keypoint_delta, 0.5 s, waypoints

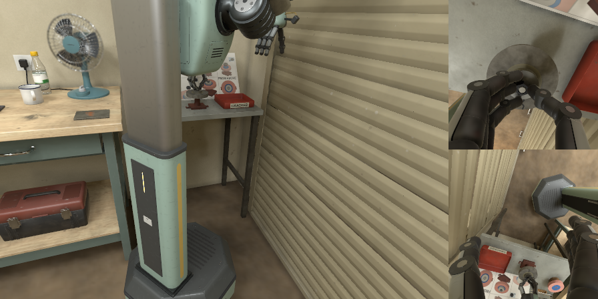R 204 110 1103, -1 100 -1, -69 -1 -73, 126, tips 0 -75 145, 23 74 147, 0 74 147, -23 74 147. L -130 356 1421, -1 100 1, 86 1 52, 15, tips 0 15 144, 23 -10 145, 0 -17 147, -23 -7 144. Base. Camera 1326, 3 46 89, 100 -6 0

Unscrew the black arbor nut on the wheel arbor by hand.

R500500500499500500499500500r500500500 L498501501468499499533499495t500493497i500499501m500506498r500498501 B500500500
